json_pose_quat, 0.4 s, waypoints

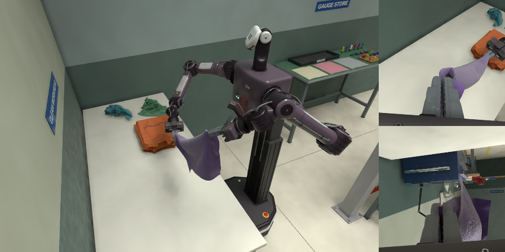R 523 -56 1047, 25 92 -30, -97 25 -3, 3. L 486 306 1350, 53 -64 -56, -77 -63 -1, 3. Base. Camera 831 936 1921, -30 -74 -60, -92 39 -3
{"right": {"position": [0.523, -0.056, 1.047], "rotation": [0.474, -0.500, 0.632, 0.355], "gripper": 0.003}, "left": {"position": [0.486, 0.306, 1.350], "rotation": [0.198, 0.798, -0.380, 0.423], "gripper": 0.003}, "base": [0.000, 0.000, 0.000]}

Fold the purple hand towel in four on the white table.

{"right": {"position": [0.528, -0.087, 1.073], "rotation": [0.400, -0.543, 0.672, 0.307], "gripper": 0.001}, "left": {"position": [0.500, 0.336, 1.288], "rotation": [0.195, 0.801, -0.391, 0.409]}}
